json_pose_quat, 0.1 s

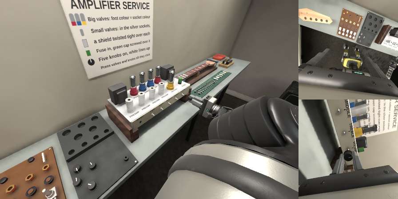R 271 -624 88, 100 -9 0, 0 0 100, 24. L 373 155 578, 0 0 -100, 0 -100 0, 110. Base. Head -48 38. Camera 98 -64 497, 53 -59 -61, -74 -67 0
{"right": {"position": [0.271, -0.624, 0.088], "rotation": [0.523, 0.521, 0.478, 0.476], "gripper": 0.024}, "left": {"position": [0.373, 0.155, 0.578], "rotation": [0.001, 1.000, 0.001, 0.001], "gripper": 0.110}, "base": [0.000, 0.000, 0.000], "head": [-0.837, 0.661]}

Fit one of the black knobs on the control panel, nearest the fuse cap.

{"right": {"position": [0.289, -0.625, 0.088], "gripper": 0.000}}
